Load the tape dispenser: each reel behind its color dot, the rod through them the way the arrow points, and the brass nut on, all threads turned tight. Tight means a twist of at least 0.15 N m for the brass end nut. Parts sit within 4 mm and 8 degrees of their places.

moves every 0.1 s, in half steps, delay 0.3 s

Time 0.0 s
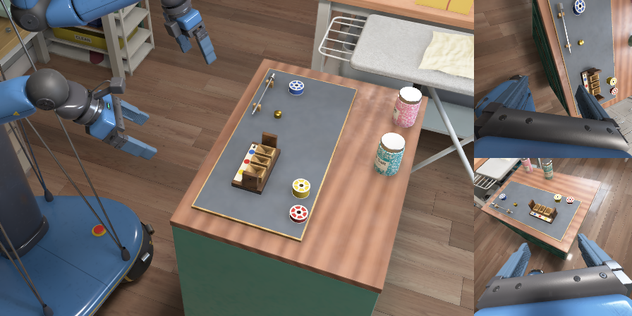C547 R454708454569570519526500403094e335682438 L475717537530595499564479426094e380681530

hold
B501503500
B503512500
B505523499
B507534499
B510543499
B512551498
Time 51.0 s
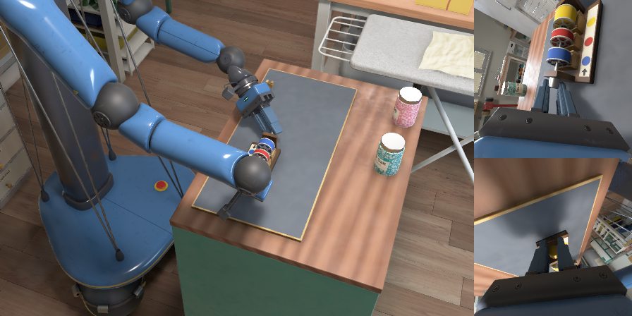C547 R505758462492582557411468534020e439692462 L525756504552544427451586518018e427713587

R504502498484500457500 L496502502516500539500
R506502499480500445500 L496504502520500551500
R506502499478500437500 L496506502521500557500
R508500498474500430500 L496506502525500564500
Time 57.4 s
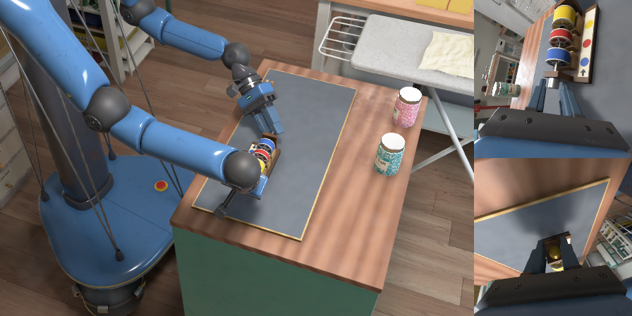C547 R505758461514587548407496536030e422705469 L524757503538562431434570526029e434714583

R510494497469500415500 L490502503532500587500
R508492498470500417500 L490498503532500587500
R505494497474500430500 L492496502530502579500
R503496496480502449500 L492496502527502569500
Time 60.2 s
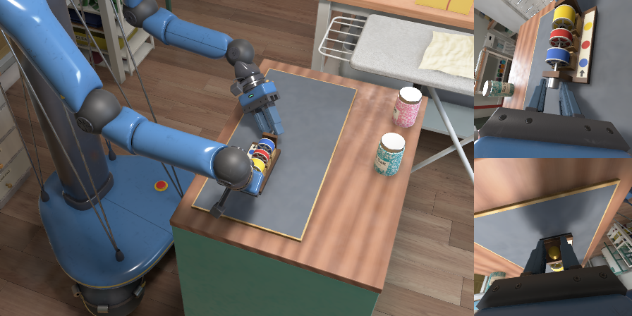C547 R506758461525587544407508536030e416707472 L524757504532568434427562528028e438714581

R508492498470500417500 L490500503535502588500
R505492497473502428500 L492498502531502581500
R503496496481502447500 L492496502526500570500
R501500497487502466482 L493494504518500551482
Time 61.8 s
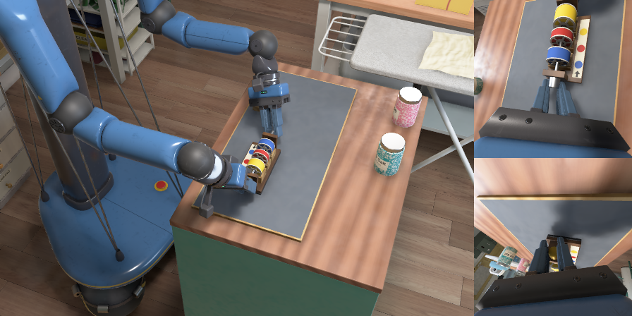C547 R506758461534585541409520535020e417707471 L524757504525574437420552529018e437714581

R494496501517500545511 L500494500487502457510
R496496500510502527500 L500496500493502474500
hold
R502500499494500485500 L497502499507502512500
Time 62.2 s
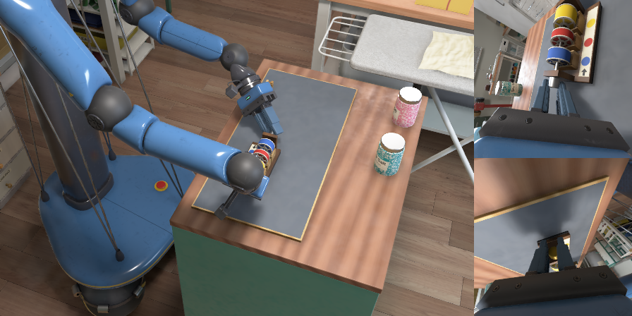C547 R505758462498584555409475535020e435696463 L525756504549549428446582520018e428713587

R504502498487500466500 L497504499511502530500
R504502498481500451500 L498504501517500545500
R506502499477500440500 L496504502522500554500
R508500498475500432500 L497504504525500559500
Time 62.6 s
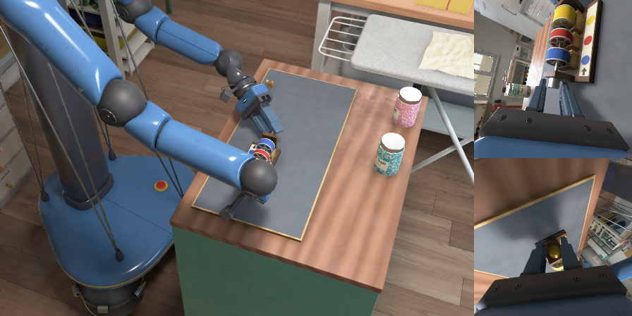C547 R505758462495583556411471534031e434696463 L524756503549547427449584520028e429714586

R510498497472500425500 L495506503527500569500
R511498499470500417500 L490506503531500581500
R509496500469500415500 L490502503532500587500
R508492498470500417500 L490500503532500587500
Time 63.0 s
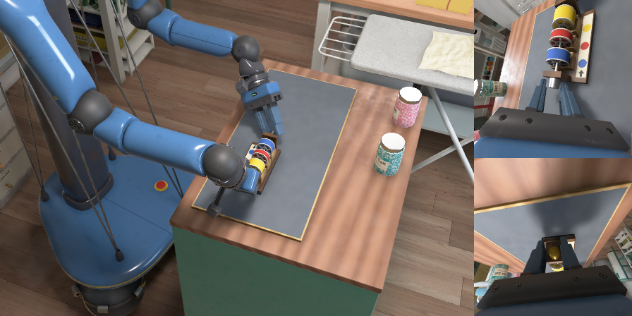C547 R506758461529586542408514536031e417707471 L524757504529571435424558530028e437714581

R507492496473500428500 L490498503531502581500
R503496496480502445500 L493496504527502572500
R501498497488502464481 L495494503520500555482
R501500497493502483500 L496494502510500528500
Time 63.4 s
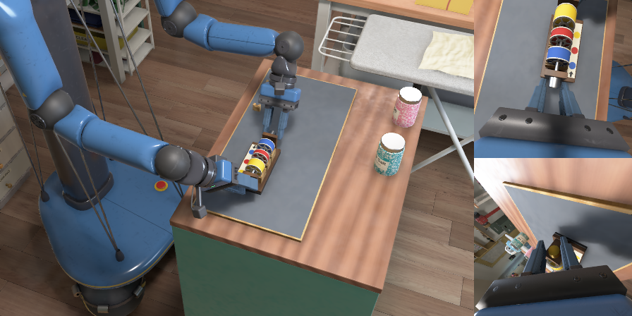C547 R508756461576560525435572524031e393714483 L522758505478586455407494535028e464710567

R500500500501500502500 L500498500500500496500
R496500502508500520500 L502502499488500464500
R496502502514500540500 L504504498478500441500
R496504502523498560500 L505504497472500425500
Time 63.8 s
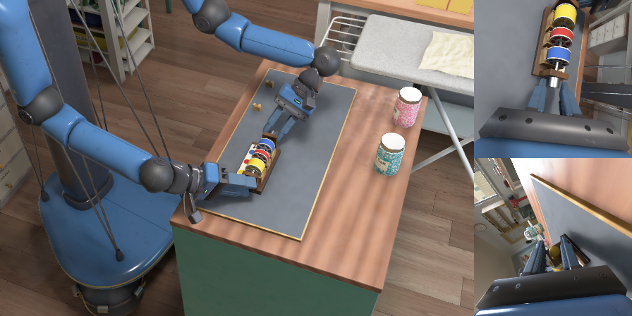C547 R508756460590539518458589516031e387714486 L521757505445577468417454532019e481702559

R495506503528500575500 L509504495469502415500
R492508502530502583500 L509502495469502412500
R492508502532500587500 L508498494470502414500
R492504502530500582500 L506498494472502422500
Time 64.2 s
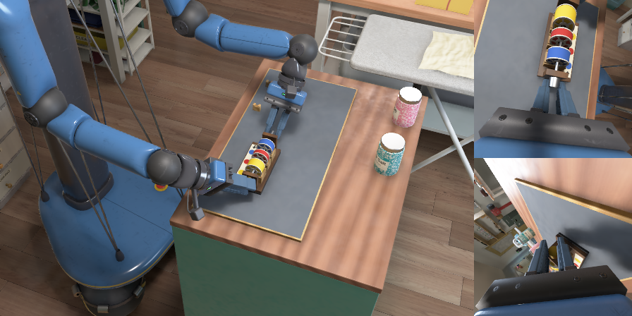C547 R508757461572565526430567526020e397713481 L522757505484586452406502535018e457712571

R490502503526500575500 L504496495475504432500
R490500503525500568500 L503494496479504439500
R492498502522500559500 L503494496482502449500
R494498501518500547500 L501494497486502456500
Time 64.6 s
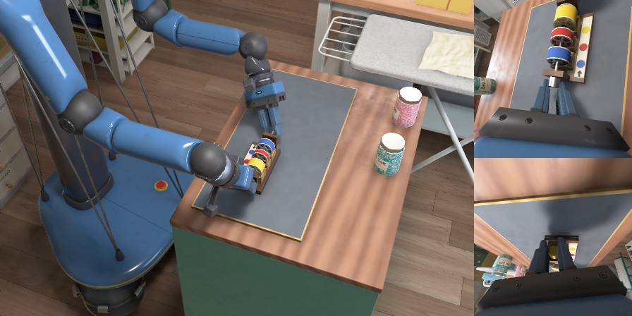C547 R506758461524586545407507536020e423704469 L524757504533567434427562527018e433714583

R496498500510500528500 L502496499491502471500
R497498499504500512500
hold
hold
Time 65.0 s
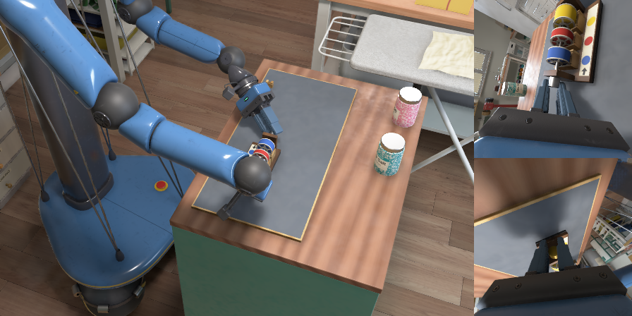C547 R505758462490581558413465534020e441690460 L525756504553542426454587517018e427713588

R499498498499500498510 L499500498502502499511
R498498496497500495500 L499500498502502504500
R501500497492500480500 L498502496508502519500
R503500496485500463500 L496502497515502533500
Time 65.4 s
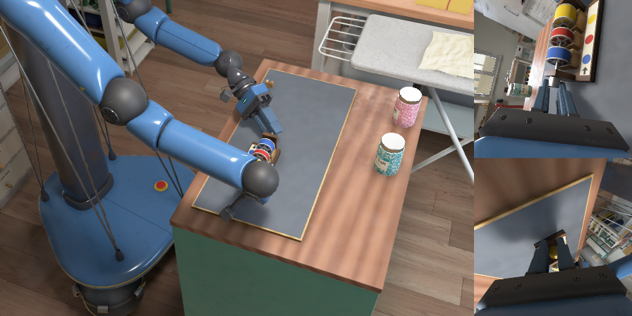C547 R504758462488580559414462534020e442689460 L525756504553541426456588516018e427713588

R504502498480500449500 L496504497519502544500
R505502497476500438500 L496504500522500554500
R508500498473498433500 L495504503524500562500
R511498499472498425500 L496504505528500571500
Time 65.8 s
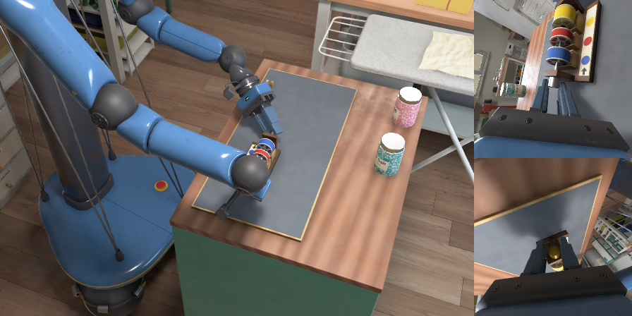C547 R505758461505585552409483537030e427701466 L524756503544555429441578523029e431714585

R511496499470500417500 L494504506531500581500
R508496498469500415500 L491502505534500586500
R506494499470500418500 L490500503535500588500
R505494497475502432500 L492496502531500581500
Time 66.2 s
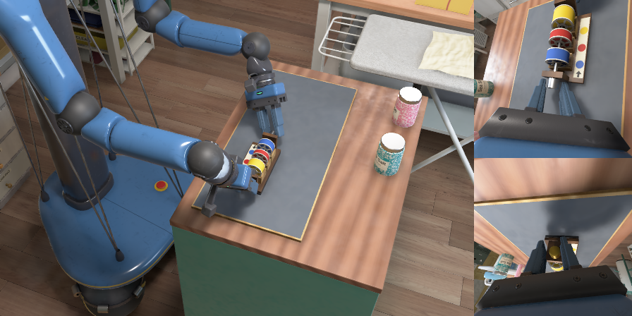C547 R507757461550579534415540533030e402712478 L523757504509581442413534534029e451714574

R503496496479502448500 L495496503527502569500
R501498497488502468482 L495496503519502549481
R499500498
R500500500503500505500 L500500500496500488500
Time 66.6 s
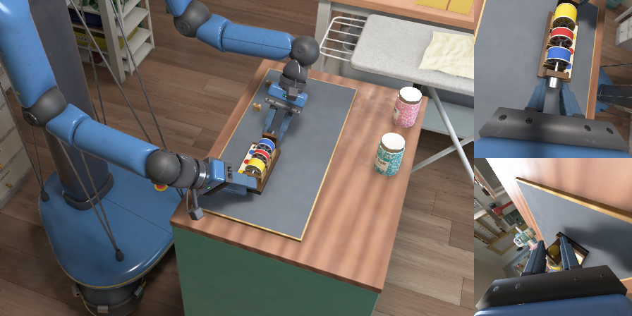C547 R508756461586546520450584519030e387714486 L521758505457582464411469534029e478704560

R496502502510500524500 L502502499483500459500
R497504504516498543500 L504502498475500439500
R496506505524498562500 L507502496471500423500
R493506504528500575500 L509502495469500415500
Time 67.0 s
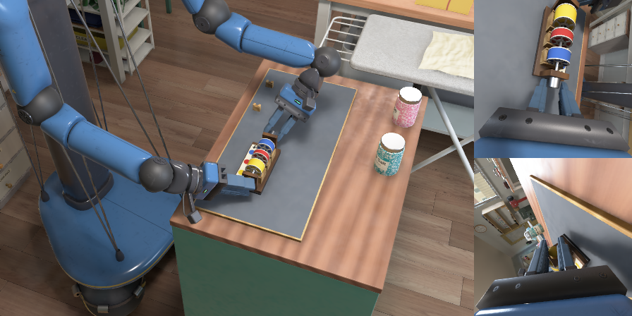C547 R508756460588543519454587518020e387714486 L522757505451580466414462534019e476705562

R492506502533500584490 L508500494468502413500
R490506503534500586500 L509496495469502415500
R490504503530500579500 L507496496472504425500
R492500502527500572500 L505494497476504433500
